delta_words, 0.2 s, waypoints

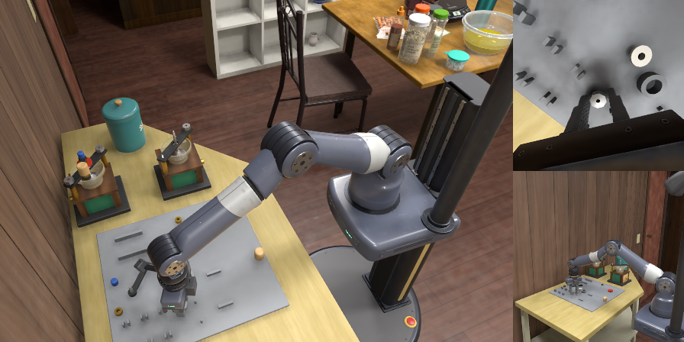R -192 955 475, 0 100 0, 5 0 100, 32. Base. Camera 977, 0 71 70, 100 1 0

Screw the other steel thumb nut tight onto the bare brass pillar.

R right 0 tipaway 0 close 32 B500500500
